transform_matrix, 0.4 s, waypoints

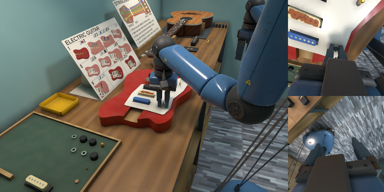R 357 -382 118, 0 0 -100, -5 -100 0, 94. L 428 139 66, 0 0 -100, -85 -52 0, 17. Base. Camera 8 630 529, 61 -57 -55, -70 -71 -4
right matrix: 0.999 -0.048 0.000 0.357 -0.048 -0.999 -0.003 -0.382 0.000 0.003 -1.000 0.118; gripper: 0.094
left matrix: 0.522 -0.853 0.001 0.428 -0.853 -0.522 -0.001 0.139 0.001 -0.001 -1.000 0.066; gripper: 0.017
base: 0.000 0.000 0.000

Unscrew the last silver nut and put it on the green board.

left matrix: 0.992 -0.126 0.001 0.428 -0.126 -0.992 0.000 0.139 0.001 -0.001 -1.000 0.066; gripper: 0.000
